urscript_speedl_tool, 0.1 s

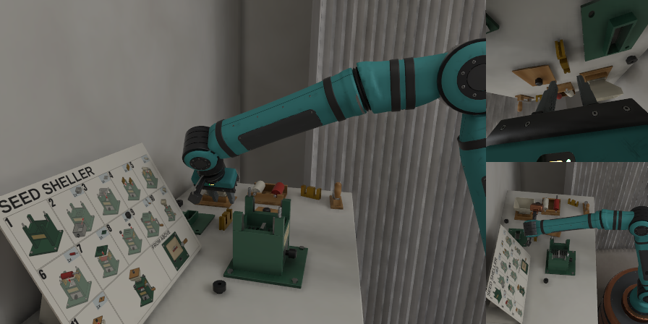R -52 355 958, 19 77 61, -95 0 30, 38. Camera 446, 0 25 97, 100 -1 0

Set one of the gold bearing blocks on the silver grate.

speedl(in_tool([0.051, -0.001, 0.119, 0.00, 0.00, 0.00]), a=5)
rq_move(167)
